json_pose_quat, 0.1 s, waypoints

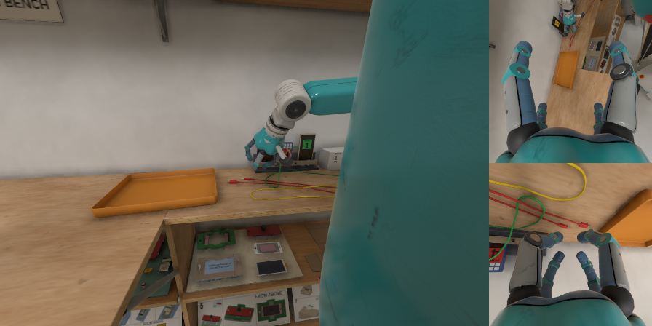R 353 -508 109, 50 -25 -83, 86 28 43, 34, tips 0 -24 123, 23 0 123, 0 23 123, -24 0 123. L 343 41 443, 6 -83 -55, -100 -2 -9, 126, tips 0 73 123, 73 0 123, 0 -73 123, -73 0 123. Base. Head -57 20. Camera 126 -78 281, 51 -79 -34, -84 -54 0
{"right": {"position": [0.353, -0.508, 0.109], "rotation": [0.284, 0.597, 0.748, 0.063], "gripper": 0.034, "thumb": [0.000, -0.024, 0.123], "index": [0.023, 0.000, 0.123], "middle": [0.000, 0.023, 0.123], "ring": [-0.024, 0.000, 0.123]}, "left": {"position": [0.343, 0.041, 0.443], "rotation": [0.303, 0.613, -0.632, 0.365], "gripper": 0.126, "thumb": [0.000, 0.073, 0.123], "index": [0.073, 0.000, 0.123], "middle": [0.000, -0.073, 0.123], "ring": [-0.073, 0.000, 0.123]}, "base": [0.000, 0.000, 0.000], "head": [-1.001, 0.350]}

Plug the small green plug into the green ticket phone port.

{"right": {"position": [0.340, -0.563, 0.109], "rotation": [0.315, 0.671, 0.669, 0.053], "gripper": 0.035, "ring": [-0.023, 0.000, 0.123]}, "base": [0.001, 0.000, 0.001], "head": [-0.990, 0.344]}
